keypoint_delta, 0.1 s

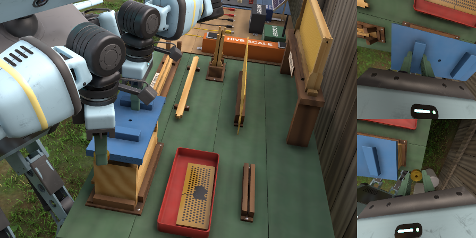R -109 480 572, 0 100 0, 21 0 -98, 28. L -62 523 821, 0 100 -1, -17 -1 -99, 23. Base. Camera 698, 4 57 82, 100 -8 0

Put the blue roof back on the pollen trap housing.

R500500500506500473494500528 L500511500503499523495499477 B500500500
